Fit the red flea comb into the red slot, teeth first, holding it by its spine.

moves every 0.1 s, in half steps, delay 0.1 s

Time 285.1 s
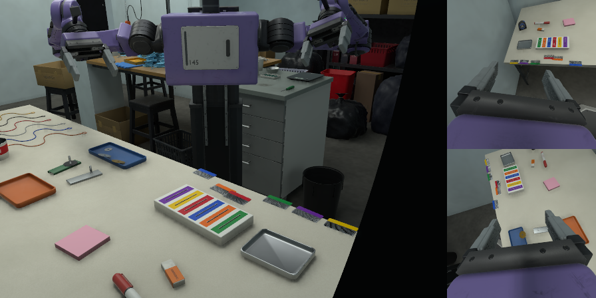C523 R413546491547567443425497434094e352538593 L560536485470552420425539554094e620539593

hold
L491508493502500500500
L476522483504500500497
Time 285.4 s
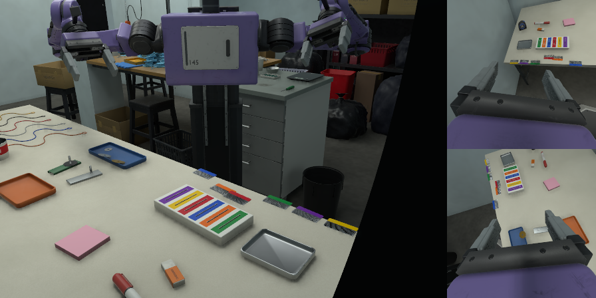C523 R413546491547567442424497435094e352538593 L560536485470552420425539554094e620539593

L454542468508500503500
L435560454510502503500
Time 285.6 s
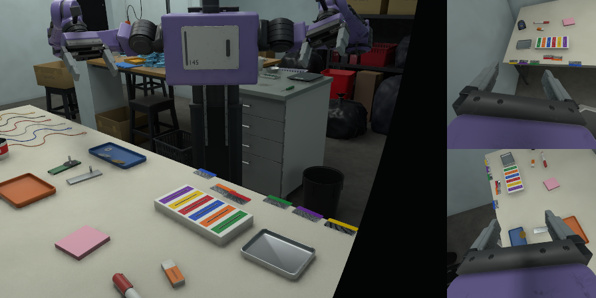C523 R413546491547567442424497435094e352538593 L557539483470553421425538554091e621537590

L420574442511502505500
L411582437513502506496
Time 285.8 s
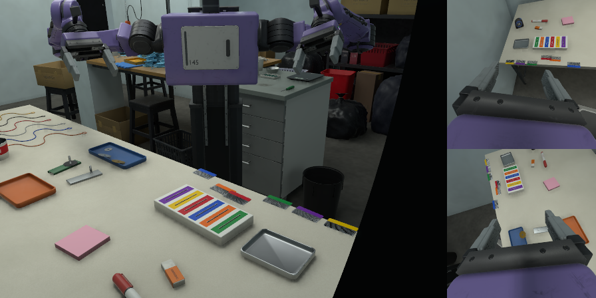C523 R413546491547567442424497435094e352538593 L551544478468555423425535556091e621534583

L407588436515502506500
L407590436515502506500
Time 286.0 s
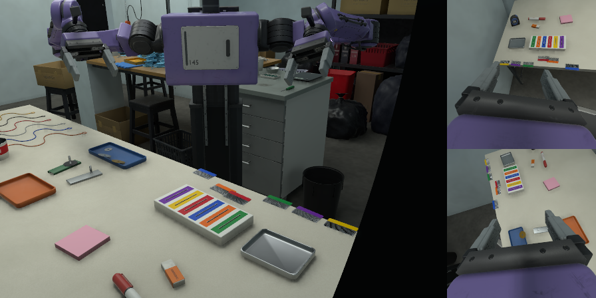C523 R413546491547567442424497435094e352538593 L544551473467558425425531558087e620530574

L409592436517502506500
L409594436517502506495
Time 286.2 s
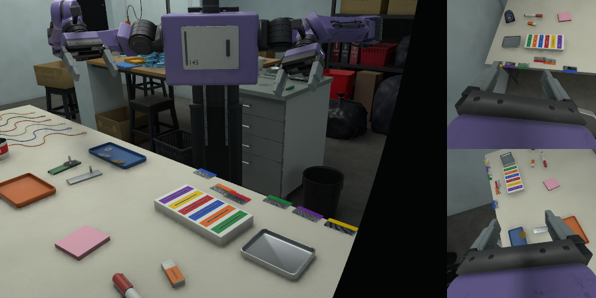C523 R413546491547567442424497435094e352538593 L537558468466561428424527559087e617527564

L411596437519502506500
L413598439519502506497e435498385
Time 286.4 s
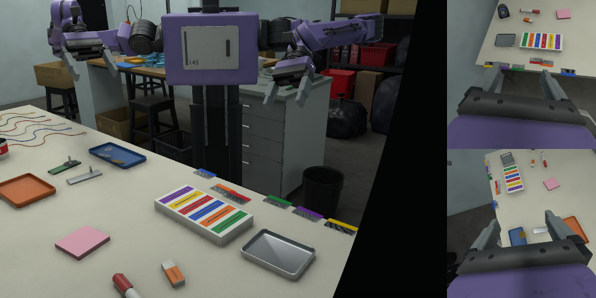C523 R413546491547567442424497435094e352538593 L529566462464564432424523561082e613525554

L415602439521502507500e432512393
L418604442521502509500
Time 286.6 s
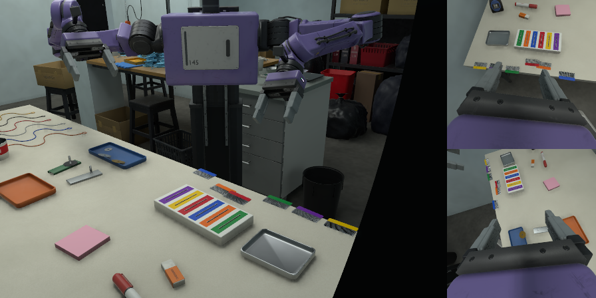C523 R413546491547567442424497435094e352538593 L523574457463568436424518563079e607525545

L422606442523502509500
L426612445525502509500
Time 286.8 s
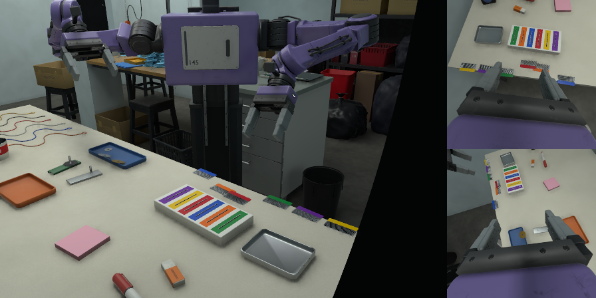C523 R413546490547567442424497435094e352538593 L516583453461571441424512564079e601527537

L434612450525502509500
L445608457523502509497
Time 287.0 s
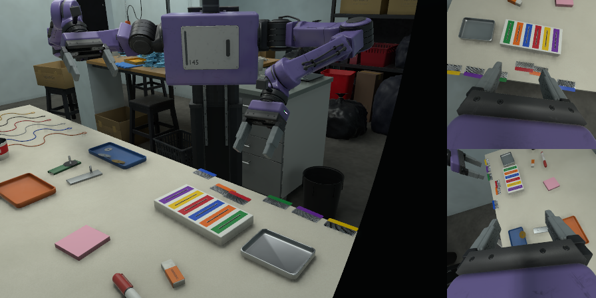C523 R413546491547567442424497435094e352538593 L510592448459574447425505565079e594530531

L460592467517502508497
L473574477
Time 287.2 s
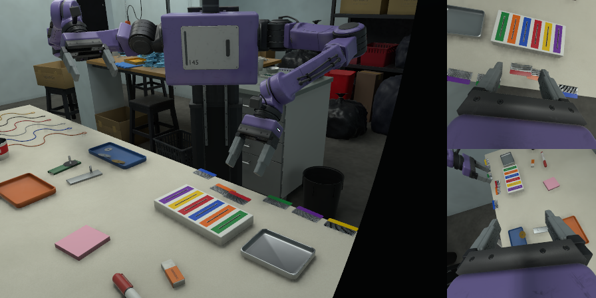C523 R413546490547567442424497435094e352538593 L506600445457576452425500566076e589533527

L486550486504500502500
hold
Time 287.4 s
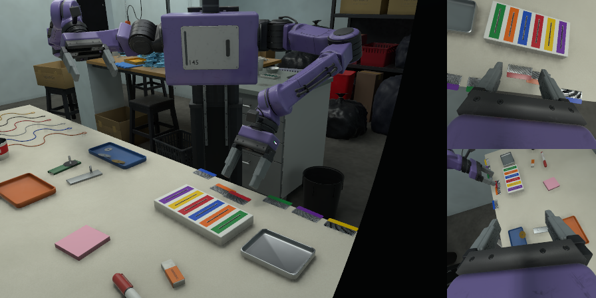C523 R413546490547567442424497435094e352538593 L505605444456577453425498566076e586536525

hold
hold
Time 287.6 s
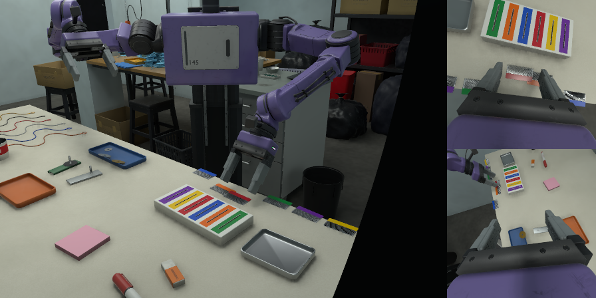C523 R413546490547567442424497435094e352538593 L504607443456577453425498566076e585537525

hold
L500508500
L500518498
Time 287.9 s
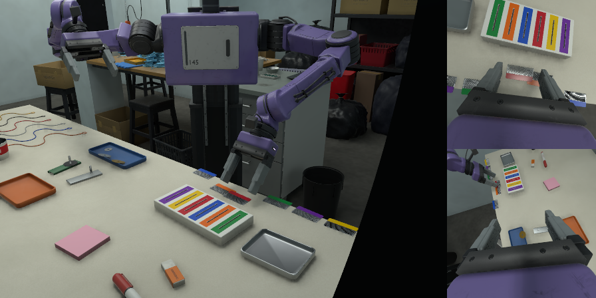C523 R413546491547567442425497434094e352538593 L504607443456576453425498566076e585537525

L498524498
L498526498
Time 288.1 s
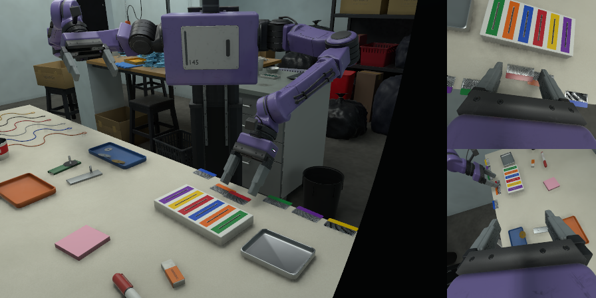C523 R413546491547567442424497435094e352538593 L504609443456577453425498566076e585538524

L498522500
L500518500
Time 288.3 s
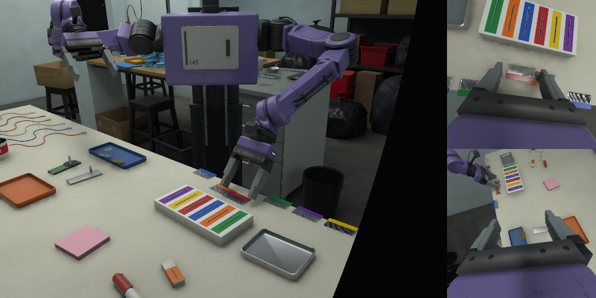C523 R413546490547567442424497435094e352538593 L504611443456577453425498566076e584539524

hold
hold
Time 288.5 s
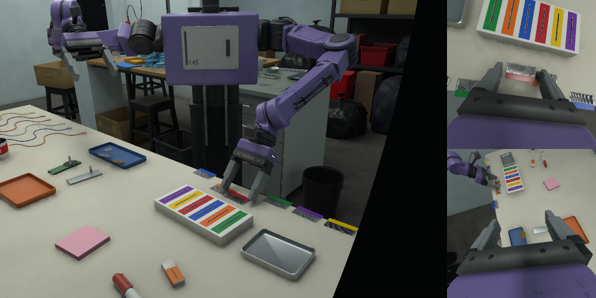C523 R413546491547567442424497435094e352538593 L504612443456576453425498566076e584539524

hold
L500502500502500500494
hold
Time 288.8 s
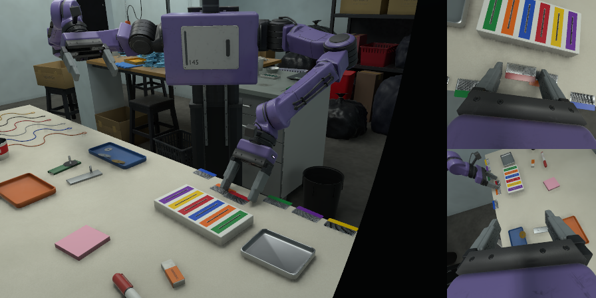C523 R413546491547567442424497435094e352538593 L504612443456576453425498566076e584539524

L500502500502500500494
hold
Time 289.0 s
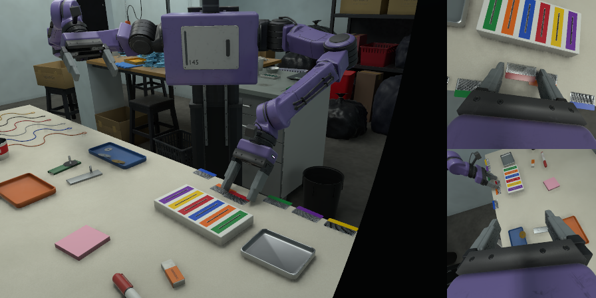C523 R413546491547567442425497434094e352538593 L504612443456577453425497566065e584539524

L500502500500500500494
hold
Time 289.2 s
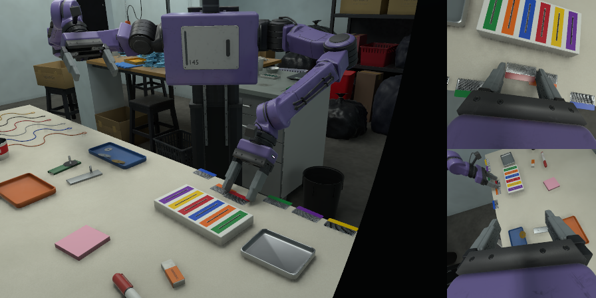C523 R413546491547567442424497435094e352538593 L504612443456577453425498566065e584539524

hold
L500496500
L502490502
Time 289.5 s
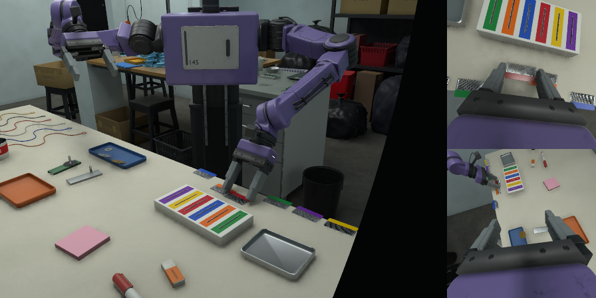C523 R413546491547567442424497435094e352538593 L504612443456577453425498566064e584539524

L511482511
L523478523498498498500
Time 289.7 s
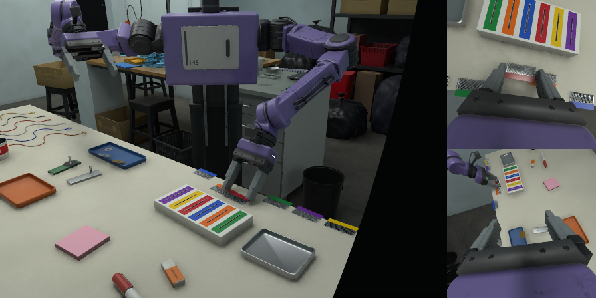C523 R413546490547567443424497435094e352538593 L505611443456577453425497566064e585539524

L538486537
L545496544498498498500
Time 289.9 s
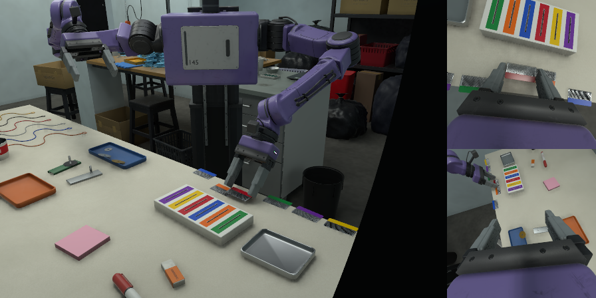C523 R413546490547567443425497434094e352538593 L507609446457577452424499566064e588537526

L542508539498500498500
L531518530
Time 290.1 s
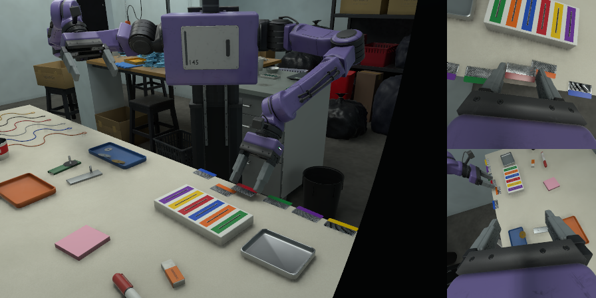C523 R413546491547567442425497434094e352538593 L511609450458577452424499565064e592536529

L518520518
L507516509
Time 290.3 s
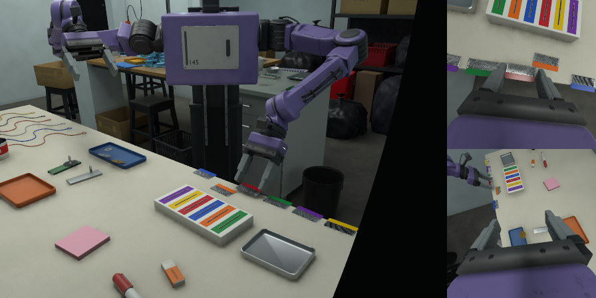C523 R413546491547567443425497434094e352538593 L513611451458577452424500566064e594537530

hold
hold
